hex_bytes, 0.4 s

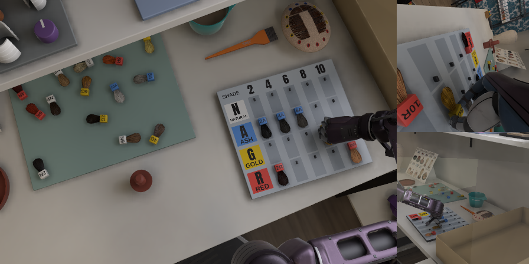R 330 1096 272, -17 88 45, -94 -1 -35, 8, tips 13 25 104, 13 53 105, 6 38 52, -9 36 47, -18 35 43. Base. Camera 1130, 0 97 23, 100 0 0

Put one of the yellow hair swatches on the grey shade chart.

80B80181A800800800E2B7F974D82A7EB8A682B800800800800800800800800800800800800
